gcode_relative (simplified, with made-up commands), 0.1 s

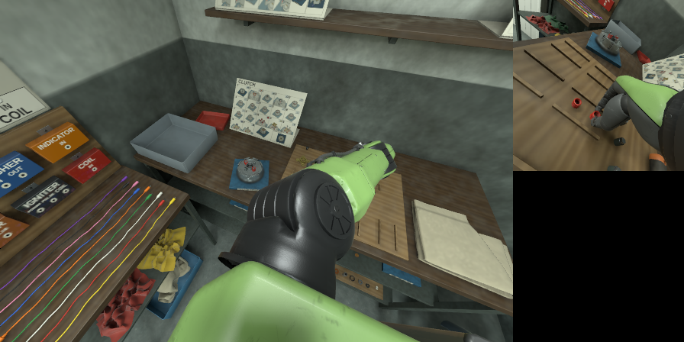R -42 -651 35, 0 1 -100, 99 12 0, 4, tips 14 34 125, 15 61 126, 7 44 68, -10 40 60. Base. Head -66 52. Camera 80 -69 721, 25 -56 -79, -91 -41 0

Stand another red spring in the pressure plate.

G91 G1 X0.4 Y0.7 Z10.9 A0.0 B0.0 C0.0 S0.0
